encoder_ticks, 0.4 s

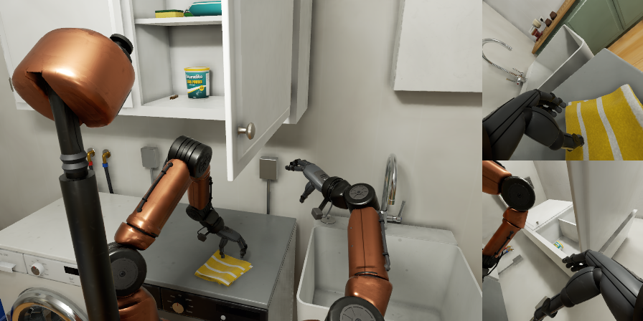R joints 16 82 94 69 -26 49 -61, 518 158 1247, -7 81 -58, -6 58 81, 81, tips 13 -11 103, 18 89 104, 3 89 106, -11 90 102. L joints 1 41 -54 113 -91 -50 39, 421 385 904, 2 0 -100, -90 43 -1, 54, tips 13 -6 105, 18 -73 105, 3 -73 105, -11 -73 102. Torso joints 135. Camera -18 -559 1629, 43 84 -33, 89 -46 -2
2235,2976,3123,2834,1753,2603,1352,81,13,-11,103,18,89,104,3,89,106,-11,90,102,2056,2516,1435,3331,1012,1476,2495,54,13,-6,105,18,-73,105,3,-73,105,-11,-73,102,135

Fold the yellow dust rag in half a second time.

2235,2976,3123,2834,1753,2603,1352,81,13,-10,104,18,89,104,3,89,106,-11,90,102,2148,2527,1424,3262,855,1342,2417,54,13,-6,105,18,-73,105,3,-72,105,-11,-73,102,135
